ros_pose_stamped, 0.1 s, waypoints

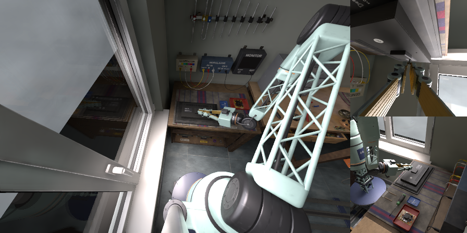R 606 59 113, 42 82 -40, -89 46 0, 8. Camera 50 216 882, 54 5 -84, 9 -100 0
pose: {position: {x: 0.6062, y: 0.0588, z: 0.1129}, orientation: {x: -0.437, y: 0.714, z: 0.285, w: 0.468}}
gripper: {position: 0.0075}

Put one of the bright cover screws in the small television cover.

pose: {position: {x: 0.5942, y: 0.0726, z: 0.1006}, orientation: {x: -0.414, y: 0.718, z: 0.278, w: 0.485}}
gripper: {position: 0.0000}
